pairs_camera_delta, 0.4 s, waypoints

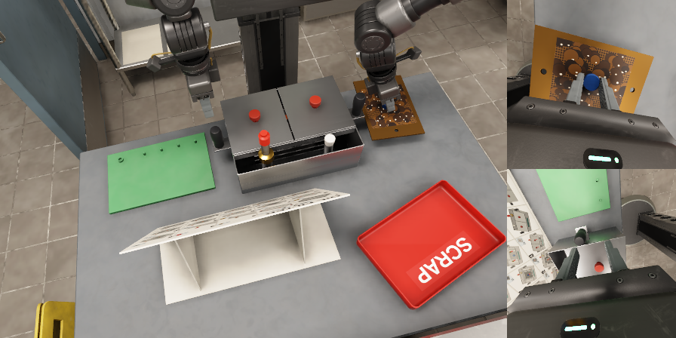R -111 -155 864, 9 50 86, -22 -83 51, 48. L 371 -184 1002, 42 42 81, 11 86 -50, 28. Base. Camera 865, -9 -50 -86

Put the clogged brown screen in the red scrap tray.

R: position x=+0 y=+0 z=+0 | L: position x=+31 y=+127 z=-87 rotation rx=+1.7 ry=+13.1 rz=+22.3 grip=-27 | base forward=+0 left=+0 turn_left=+0.0
